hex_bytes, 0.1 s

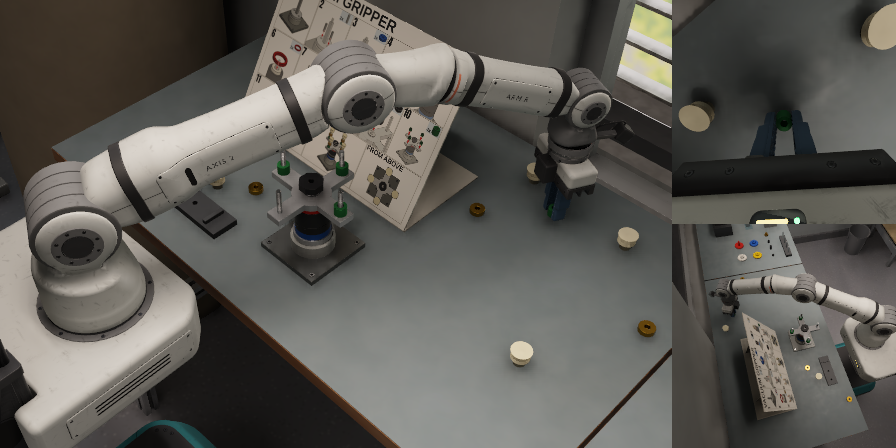R 356 1040 1067, -1 100 0, 31 0 -95, 17. Base. Camera 1068, 0 71 70, 100 0 0

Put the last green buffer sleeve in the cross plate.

78C7F171C800800800E50800800800
